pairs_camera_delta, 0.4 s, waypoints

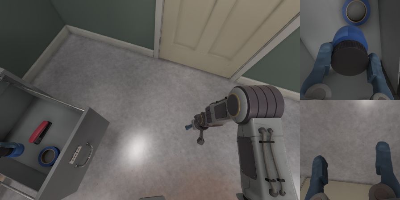R 244 146 738, 0 36 93, -100 9 -3, 72. L -600 208 561, 0 36 93, -77 60 -23, 50. Base. Camera 897, 0 -36 -93

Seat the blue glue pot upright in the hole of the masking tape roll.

R: position x=+0 y=+14 z=+36 | L: position x=+0 y=+13 z=+36 grip=-9 | base forward=+0 left=+0 turn_left=+0.0
